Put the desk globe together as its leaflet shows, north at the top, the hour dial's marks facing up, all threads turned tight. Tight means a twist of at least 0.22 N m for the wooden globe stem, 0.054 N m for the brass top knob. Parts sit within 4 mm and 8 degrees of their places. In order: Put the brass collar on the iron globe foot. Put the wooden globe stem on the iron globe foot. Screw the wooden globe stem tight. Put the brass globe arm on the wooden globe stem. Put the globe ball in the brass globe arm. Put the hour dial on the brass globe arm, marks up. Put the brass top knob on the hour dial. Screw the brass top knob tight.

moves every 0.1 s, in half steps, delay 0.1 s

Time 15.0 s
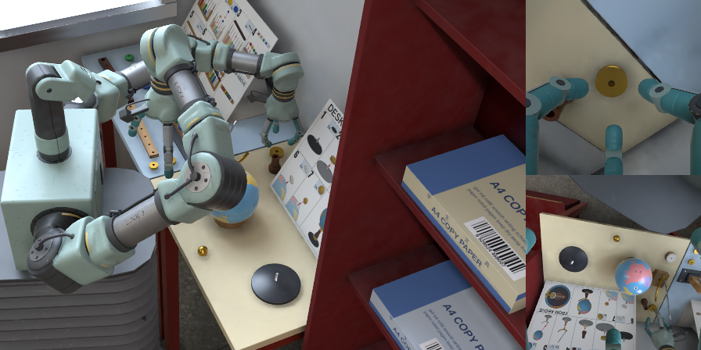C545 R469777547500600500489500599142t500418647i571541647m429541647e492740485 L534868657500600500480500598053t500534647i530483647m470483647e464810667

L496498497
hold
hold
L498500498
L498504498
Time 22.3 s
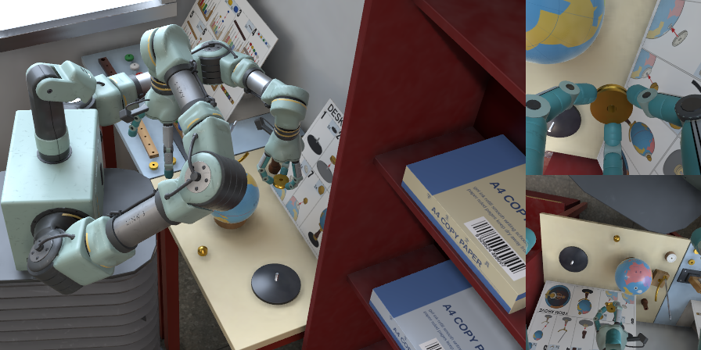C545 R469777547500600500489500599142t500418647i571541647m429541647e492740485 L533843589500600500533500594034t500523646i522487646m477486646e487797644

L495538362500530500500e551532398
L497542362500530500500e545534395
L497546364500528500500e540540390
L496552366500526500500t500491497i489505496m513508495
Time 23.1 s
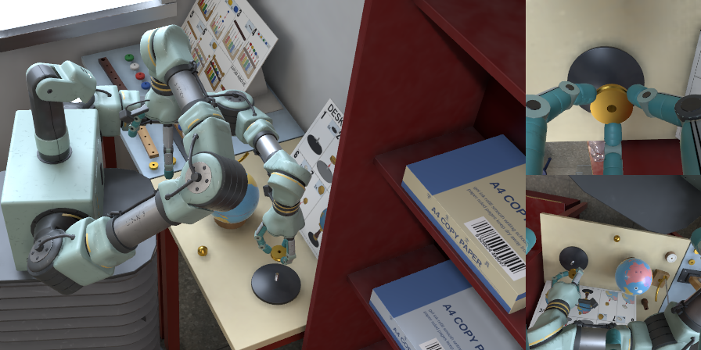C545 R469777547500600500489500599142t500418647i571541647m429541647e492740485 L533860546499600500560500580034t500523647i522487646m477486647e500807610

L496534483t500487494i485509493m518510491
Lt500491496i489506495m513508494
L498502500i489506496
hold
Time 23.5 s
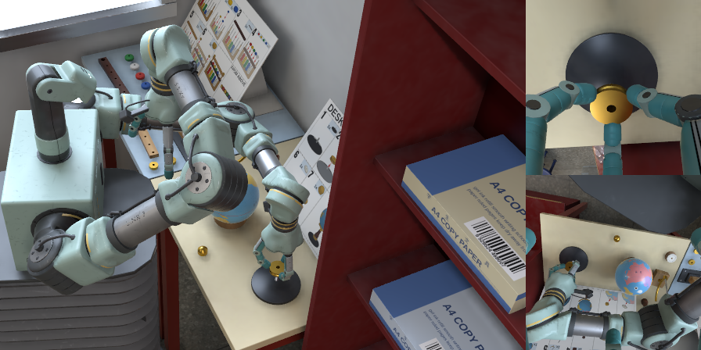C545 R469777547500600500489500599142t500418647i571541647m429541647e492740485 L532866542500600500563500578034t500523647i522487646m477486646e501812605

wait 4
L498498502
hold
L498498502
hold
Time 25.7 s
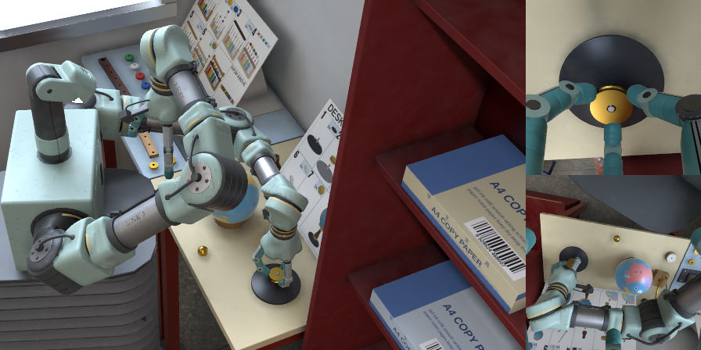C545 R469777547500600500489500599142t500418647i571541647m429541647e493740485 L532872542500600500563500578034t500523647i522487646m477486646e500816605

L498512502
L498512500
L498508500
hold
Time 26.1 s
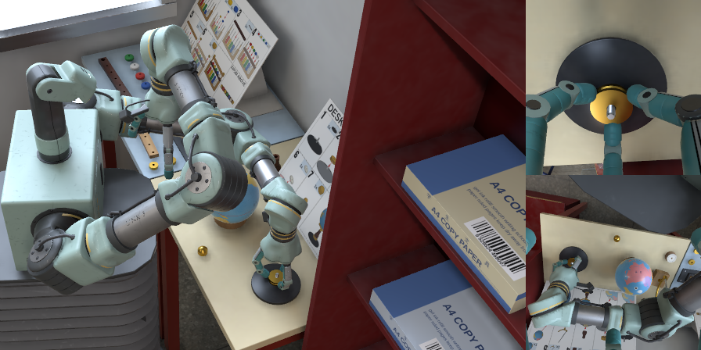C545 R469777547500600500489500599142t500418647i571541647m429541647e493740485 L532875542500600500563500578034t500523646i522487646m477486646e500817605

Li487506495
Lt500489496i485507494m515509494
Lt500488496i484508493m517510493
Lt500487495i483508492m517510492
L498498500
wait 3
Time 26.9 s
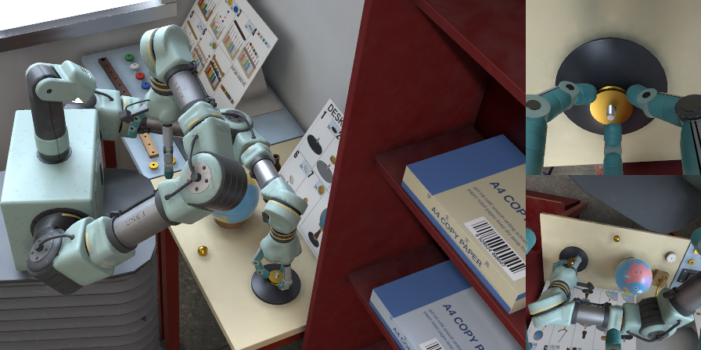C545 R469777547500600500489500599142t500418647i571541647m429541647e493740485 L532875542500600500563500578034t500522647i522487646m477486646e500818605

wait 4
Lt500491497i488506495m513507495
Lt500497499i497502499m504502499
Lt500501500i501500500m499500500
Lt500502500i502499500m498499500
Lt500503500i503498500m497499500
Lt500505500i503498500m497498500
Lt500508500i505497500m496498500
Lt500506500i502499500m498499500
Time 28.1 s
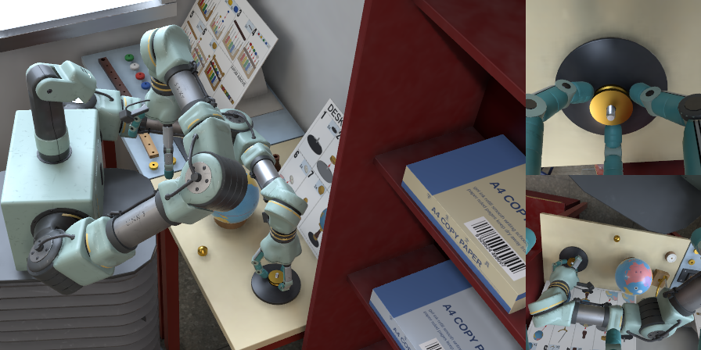C545 R469777547500600500489500599142t500418647i571541647m429541647e493740485 L532875542500600500563500578042t500527647i525485646m474484647e500818605

Li501500500
hold
L498492500t500494500i496502500m504503500
L498478500i496502500
L497456504500498500500t500494500i496502500m504503500
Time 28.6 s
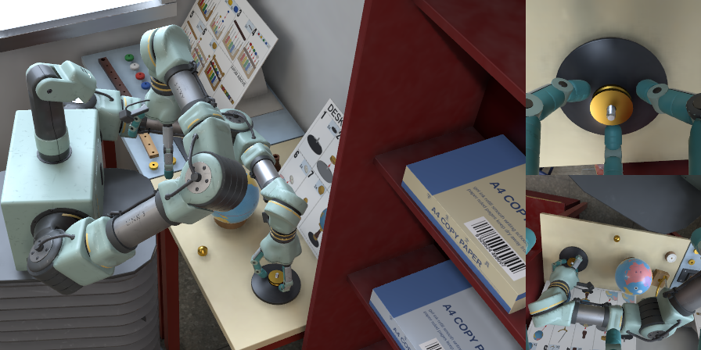C545 R469777547500600500489500599142t500418647i571541647m429541647e493740485 L532875542500600500563500578047t500531647i527484646m472484647e500818605

L498422512500496500500i496502500m504502500
L498394526500492500500t500495499i496503499m505503499
L498380546500484500500t500499500i498501500m502501500
L497380568500474500500
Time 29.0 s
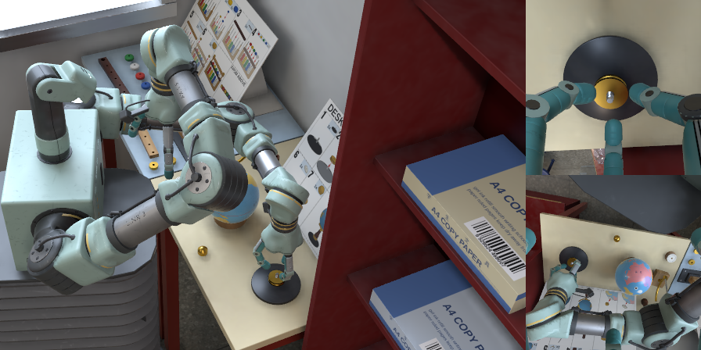C545 R469777547500600500489500599142t500418647i571541647m429541647e493740485 L532865544500600500561500579035t500525647i522487646m477487647e500811606

L497390591500466500500
L497404609500462502500t500501500
L497420621500458502500
L496434629500456502500
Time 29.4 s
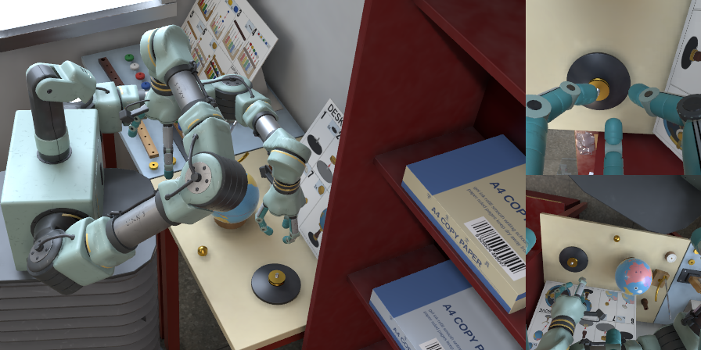C545 R469777547500600500489500599142t500418647i571541647m429541647e493740485 L533846557501600500547500588034t500525647i521487646m478488647e499799618

L498444633502452500500
L497452637502452500500e455480593
L497460639502450500500
L497468641500450500500
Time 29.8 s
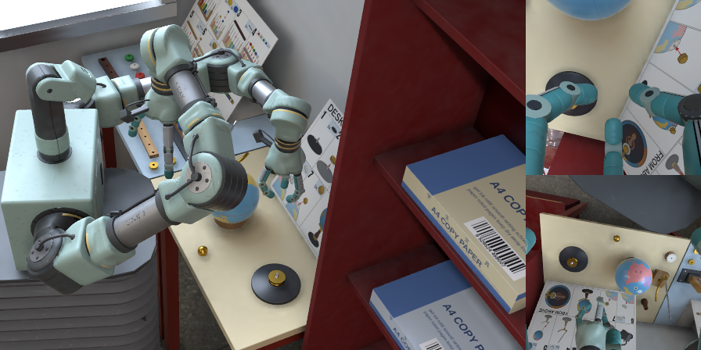C545 R469777547500600500489500599142t500418647i571541647m429541647e492740485 L532836579500600500523500597034t500525647i521487646m478488647e492793634

L497476641500450500500
L498484641500450500500
L497496641502450500500
L498504641502450500500
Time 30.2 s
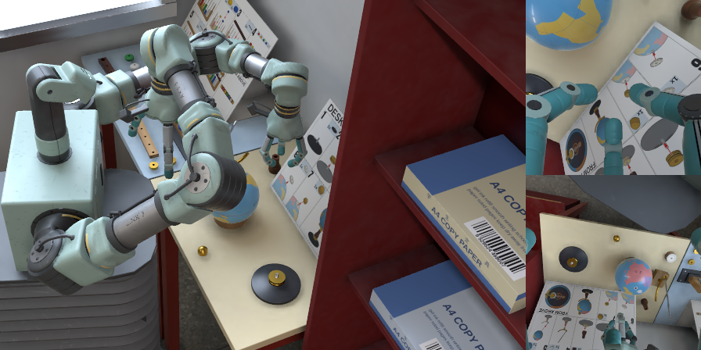C545 R469777547500600500489500599142t500418647i571541647m429541647e492740485 L532832602500600499494501600034t500525647i521487646m478488647e483792649

L497518639502454500500
L498534633502456500500
L498558619500460500500
L496580598500464500500
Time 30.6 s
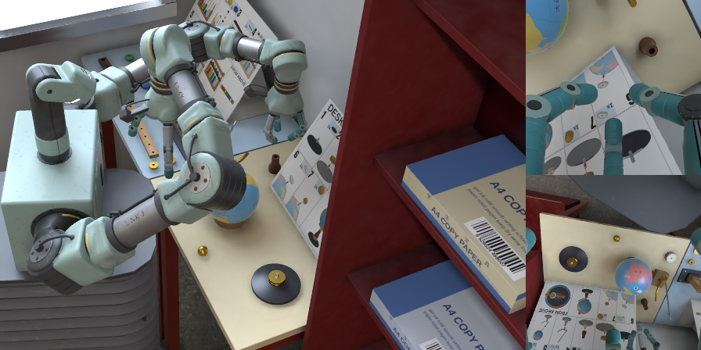C545 R469777547500600500489500599142t500418647i571541647m429541647e492740485 L532835626500600500467500594034t500525647i521487646m478488647e473793660

L498598572500472500500
L497606548502478500500
L499594524
L497572510
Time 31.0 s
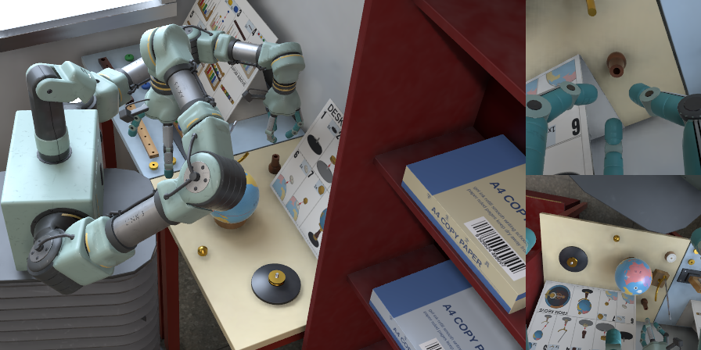C545 R469777547500600500489500599142t500418647i571541647m429541647e492740485 L532850640500600499451500587034t500525647i521487646m478488647e467803665

L498540500
hold
hold
hold
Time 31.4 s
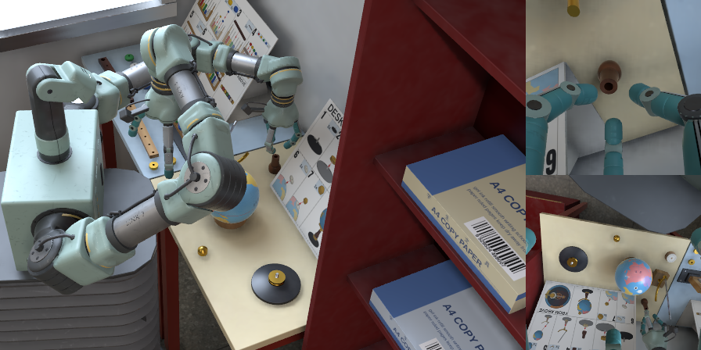C545 R469777547500600500489500599142t500418647i571541647m429541647e492740485 L532860642500600500448500586034t500525647i521487646m478488647e466808665

hold
hold
hold
L499496496
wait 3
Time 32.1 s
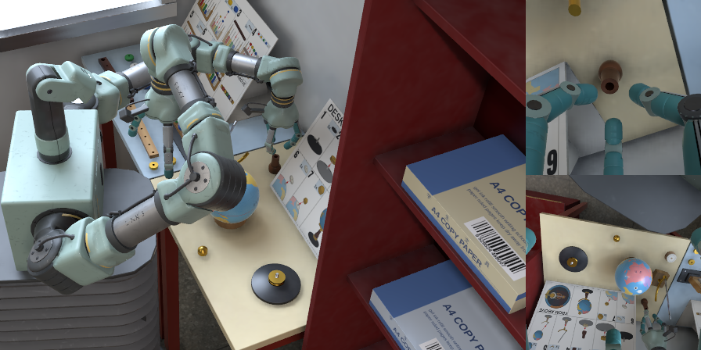C545 R469777547500600500489500599142t500418647i571541647m429541647e492740485 L532860641500600500449500586034t500525647i521487646m478488647e466808665

L496500497
L495518495
L493540493
L493558493
L497560494
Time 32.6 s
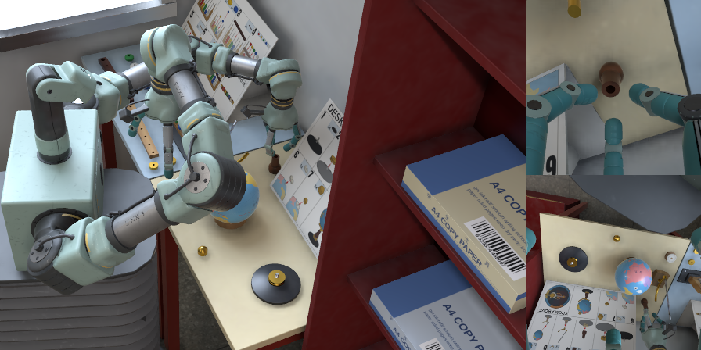C545 R469777547500600500489500599142t500418647i571541647m429541647e492740485 L532862641500600500448500586034t500525647i521487646m478488647e466810665

L497542495
L498520498
hold
Lt500495500i497502500m504502500
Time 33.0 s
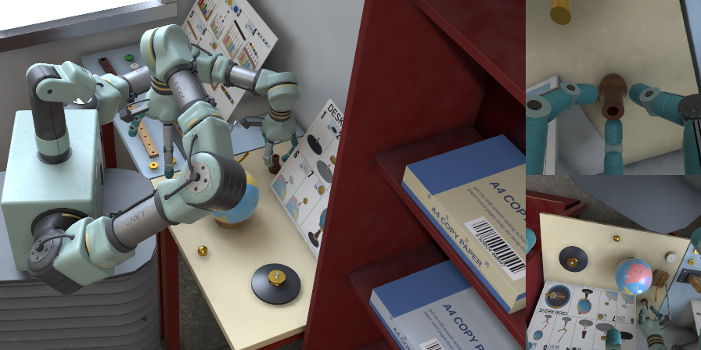C545 R469777547500600500489500599142t500418647i571541647m429541647e492740485 L532871640500600500449500586034t500525647i521487646m478488647e466815665

hold
L498498498t500495500i497502500m505502500
Lt500495500i496502500m505503500
Lt500495500i496502500m504503500
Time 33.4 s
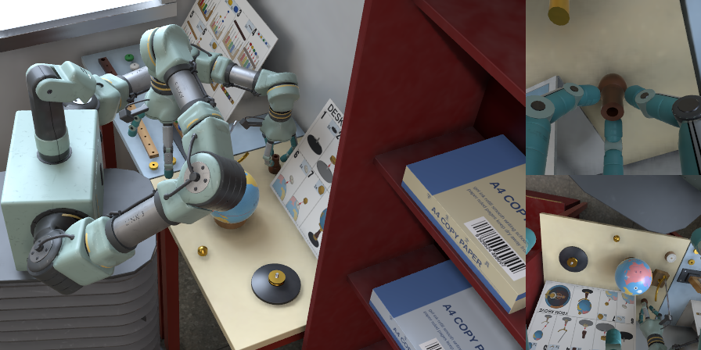C545 R469777547500600500489500599142t500418647i571541647m429541647e492740485 L532871641500600500449500586026t500520647i519489646m482489647e466815665

Lt500495500i496502500m505503500
Li496503500m501500500
Lt500495497i494504497m507504496
Lt500486492i483510489m519511488
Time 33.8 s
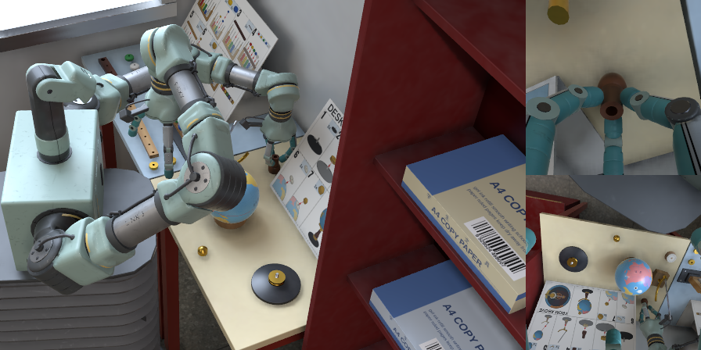C545 R469777547500600500489500599142t500418647i571541647m429541647e492740485 L532871641500600500449500586019t500516647i516490647m485491648e466815665

Lt500479487i475515482m527516481
Lt500484491i480512487m521512486
hold
Li480511488
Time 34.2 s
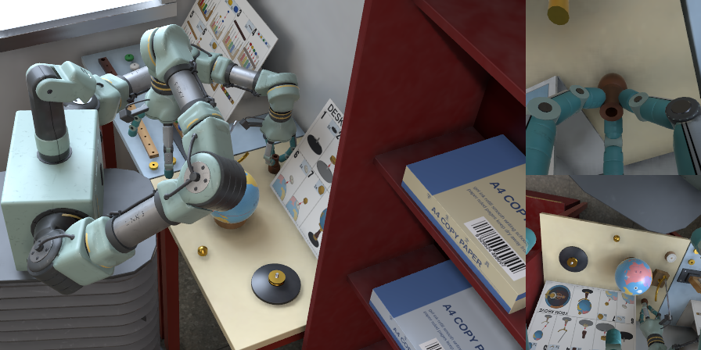C545 R469777547500600500489500599142t500418647i571541647m429541647e492740485 L532871641500600500449500586015t500514646i515491646m486492646e466815665

Lm521512487
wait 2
L498478498
L498458498
L499422494
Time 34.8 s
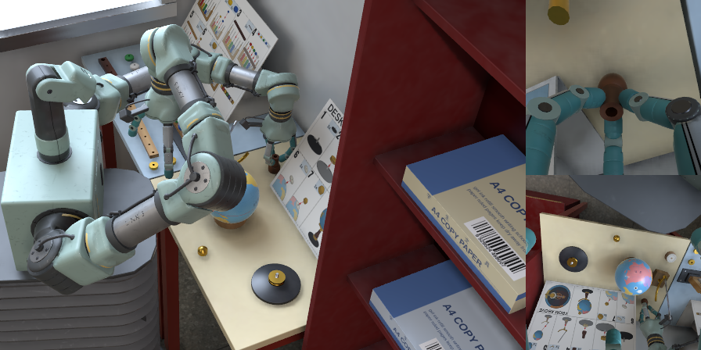C545 R469777547500600500489500599142t500418647i571541647m429541647e492740485 L532871641500600500449500586016t500514646i515491646m486492646e466815665

L498394488
L497374475
L497368461
L498376443
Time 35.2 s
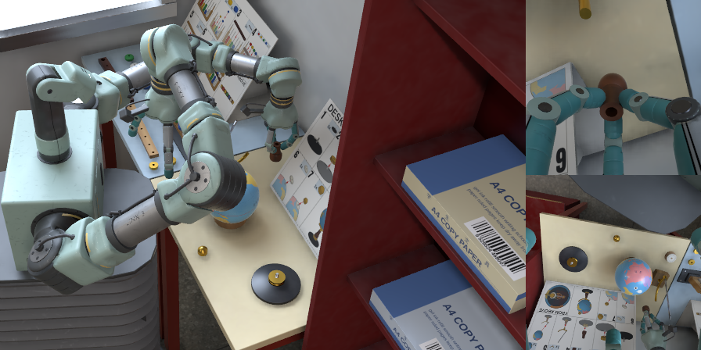C545 R469777547500600500489500599142t500418647i571541647m429541647e492740485 L532856639500600500448500586016t500514646i515491646m486492646e467807665

L500388427
L499410405
L500430387
L498454370
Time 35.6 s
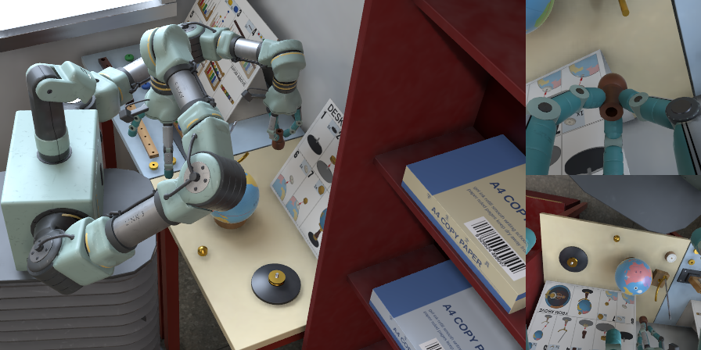C545 R469777547500600500489500599142t500418647i571541647m429541647e492740485 L532838629500600500449500586016t500514646i515491646m486492646e472796661

L499472363
L498488358
L500498359
L498510358e558498419
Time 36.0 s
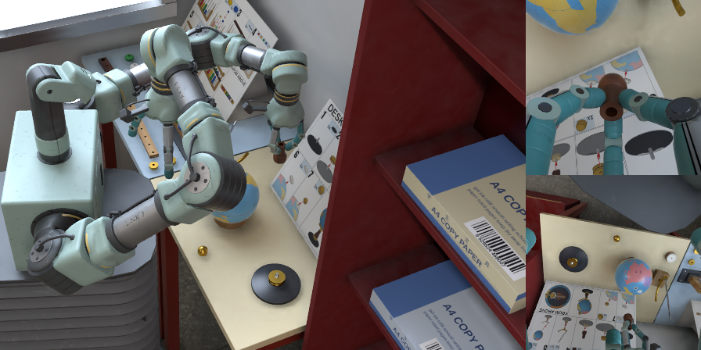C545 R469777547500600500489500599142t500418647i571541647m429541647e492740485 L532832607500600500449500586016t500514646i515491646m486492646e481793651

L499516361
L497524360
L497532362t500484492i478511486m522513486
L499540365
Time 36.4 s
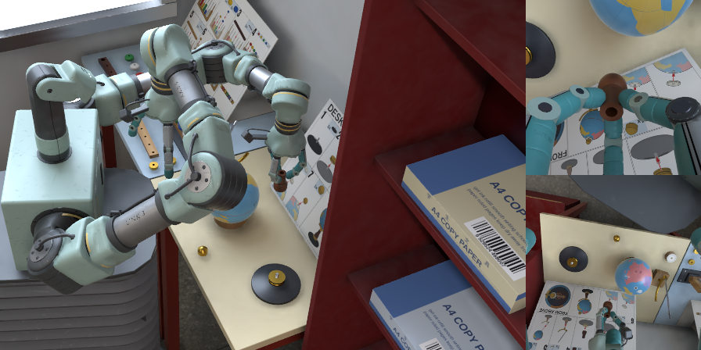C545 R469777547500600500489500599142t500418647i571541647m429541647e492740485 L532834584500600500449500586016t500514646i515491646m486492646e491793637

L498546367
L500552371
L498556372
L498562381
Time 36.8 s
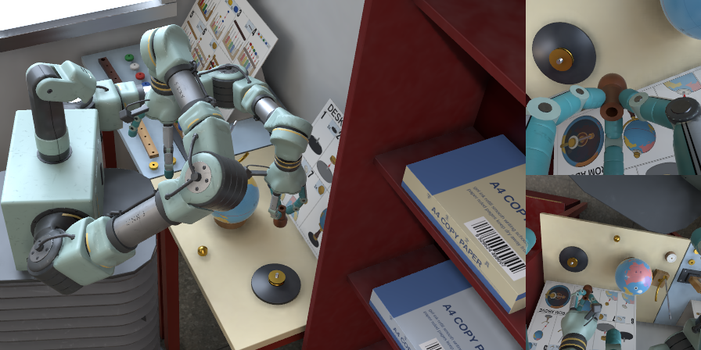C545 R469777547500600500489500599142t500418647i571541647m429541647e492740485 L532842562499600500449500586016t500515646i514491646m486492646e498799621

L499568393
L496564425t500482490i477512485m524513484
L498556457
L496534485t500480489i474513483m526514482
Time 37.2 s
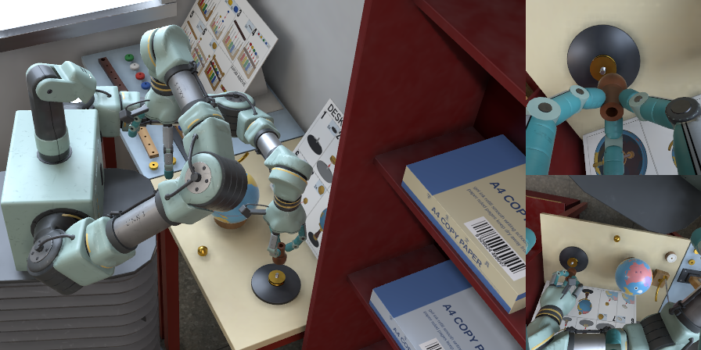C545 R469777547500600500489500599142t500418647i571541647m429541647e492740485 L532853544499600500449499586016t500515646i514491646m486492646e501806605

L498516498i474513482
hold
hold
hold
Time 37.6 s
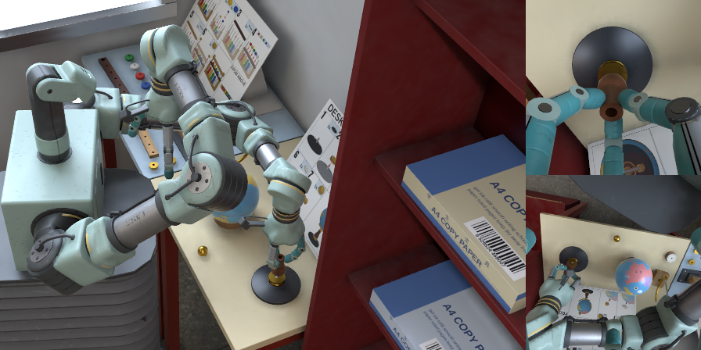C545 R469777547500600500489500599142t500418647i571541647m429541647e492740485 L532858542500600500449500586015t500514646i514491646m486492646e501810604

hold
hold
L498498502
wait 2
L496500501
L496504501
L496508501
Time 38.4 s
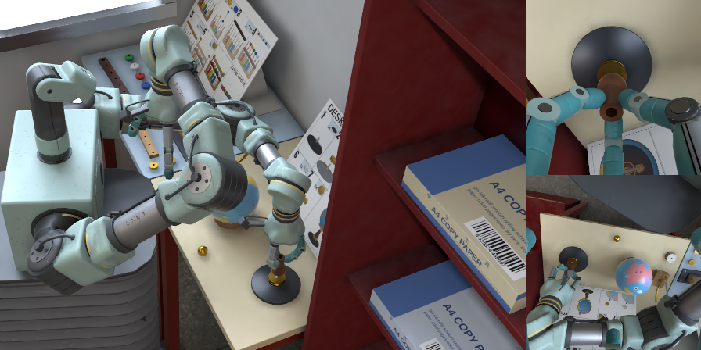C545 R469777547500600500489500599142t500418647i571541647m429541647e492740485 L532858542500600500449500586015t500514646i514491646m486492646e501810604

L496512499
L498512500
L498514500
L498512500
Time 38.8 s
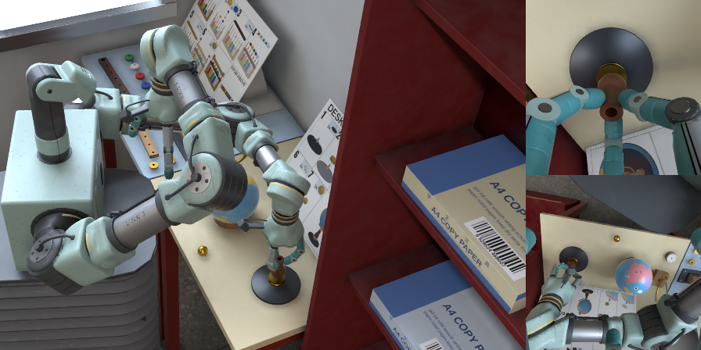C545 R469777547500600500489500599142t500418647i571541647m429541647e492740485 L532860542500600500449500586015t500514646i514491646m486492646e501811604

L496512499
L498510500
hold
L498498500t500479488i473516480m529515479
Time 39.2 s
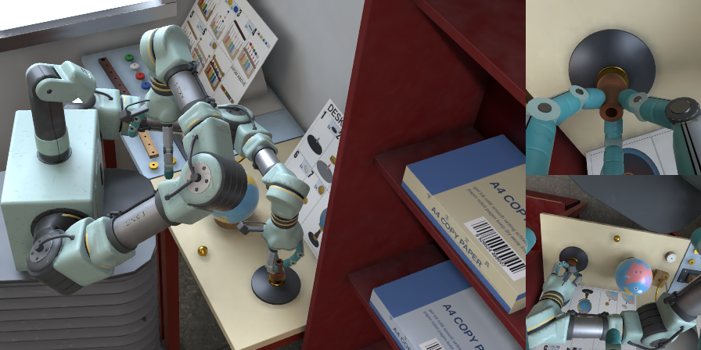C545 R469777547500600500489500599142t500418647i571541647m429541647e492740485 L532862542500600500449500586015t500514646i514491645m486492646e500813604

Li472516480
L500498502
hold
hold
